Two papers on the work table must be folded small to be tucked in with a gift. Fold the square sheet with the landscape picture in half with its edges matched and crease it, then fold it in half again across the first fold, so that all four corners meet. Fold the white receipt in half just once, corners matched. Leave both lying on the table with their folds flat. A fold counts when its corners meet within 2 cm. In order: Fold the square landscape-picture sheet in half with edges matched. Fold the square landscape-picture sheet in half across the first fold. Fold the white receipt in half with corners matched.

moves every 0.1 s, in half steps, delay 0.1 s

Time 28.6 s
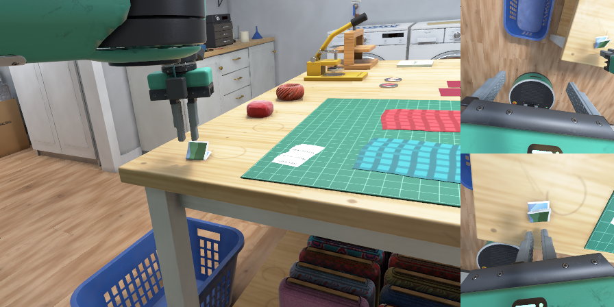C520 R475549421500600500599500489015e483489328 L417499438500600500587500450110e326458419

R504518509500508500500
R507536516500516500500
R506540513500518500500
R503536507502514498500
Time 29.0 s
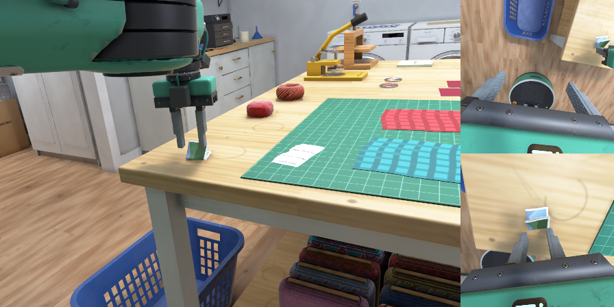C520 R476554423499600499598500481033e481491330 L417499438500600500587500450110e326458419

R502530502502508498500
R498526500
R498520500
R498520498
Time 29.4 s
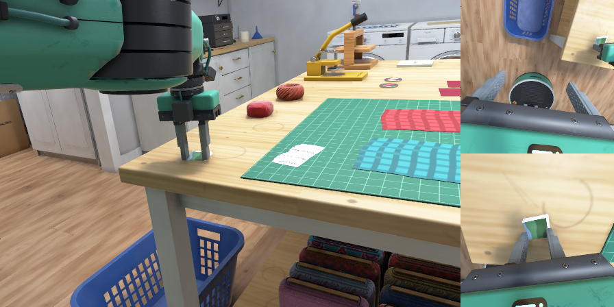C520 R477560424500600500597500476033e479495331 L417498438500600500587500450110e326458419

R498520498
hold
hold
hold
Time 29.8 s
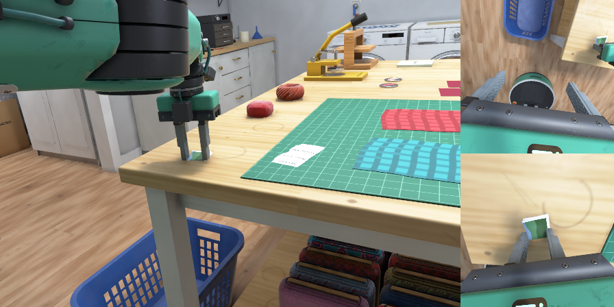C520 R477560424500600501597500476033e479495331 L417499438500600500587500450110e326458419

R498520498498500502493
hold
hold
hold
hold
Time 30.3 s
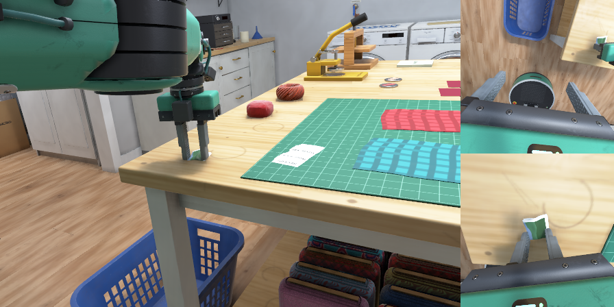C520 R477560424500600500597500476028e479495332 L416499438500600500587500450110e326458419

R498520498500500500496
R498520498500500500509
R499520496
hold
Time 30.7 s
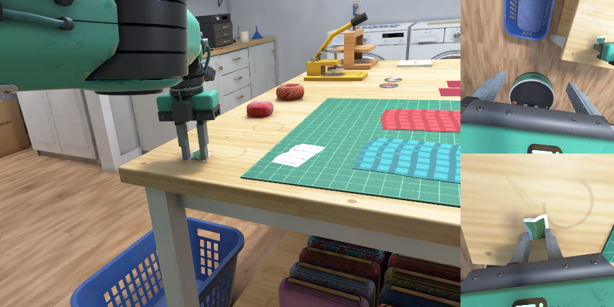C520 R477560425500600501597500476027e479495331 L417498438500600500587500450110e326458419

hold
R500500500500500500500
hold
hold
hold
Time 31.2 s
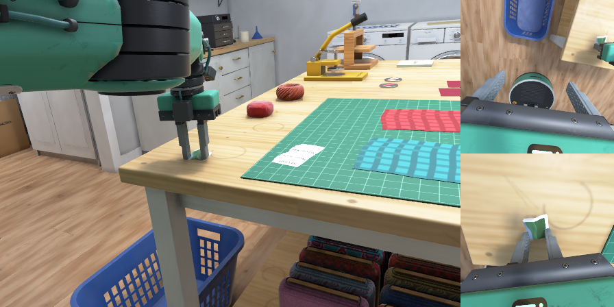C520 R477560425500600500597500476027e479495331 L417499438500600500587500450110e326458419

hold
R499494494
R497486491498500502504
R499472494
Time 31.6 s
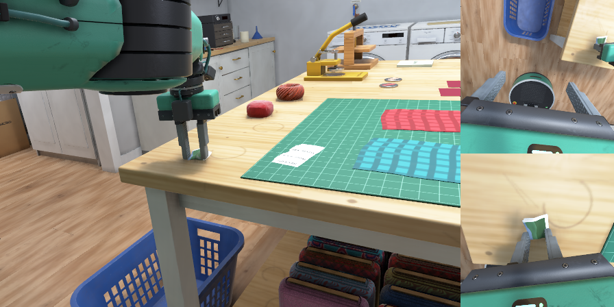C520 R477559424500600500597500476027e479495331 L417499438500600500587500450110e326458419

R498460498500500500500
R499456504
R499462508
R499476506
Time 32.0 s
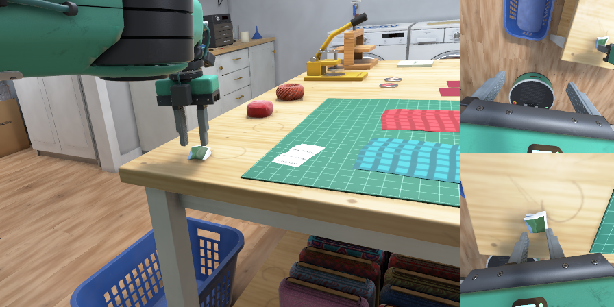C520 R477551425500600500597500476031e480492331 L417498438500600500587500450110e326458419

hold
hold
hold
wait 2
R520488491500488500491
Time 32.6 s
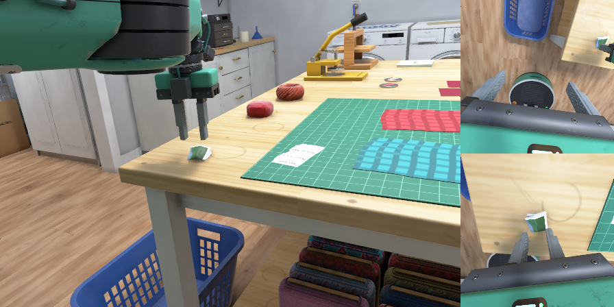C520 R477550425500600500597500476031e479491332 L417499438500600500587500450110e326458419

R546478484500476500500
R567472478502464500500
R580470472500454500500e515480486
R589472469500448500500
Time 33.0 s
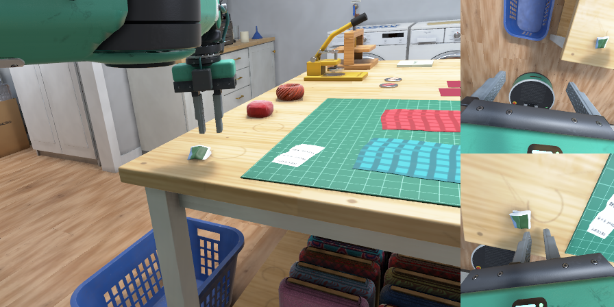C520 R489545422500600500600500497022e482489329 L417499438500600500587500450110e326458419

R589478471500444500500
R582490472500440500500
R578500473500438500500
R572512474500438498500
